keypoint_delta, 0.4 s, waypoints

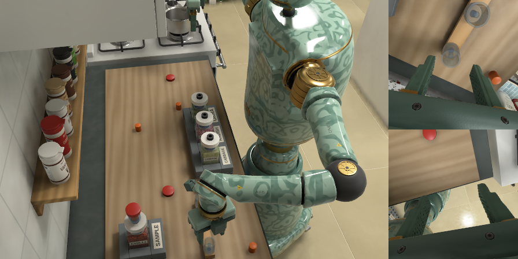R -8 795 1367, -1 100 0, -8 0 100, 70. L 43 932 523, 1 100 0, 90 -1 44, 52. Base. Camera 1037, 0 71 70, 100 0 0

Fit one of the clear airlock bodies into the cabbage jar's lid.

R500500500500501500500500500 L497547497 B500500500
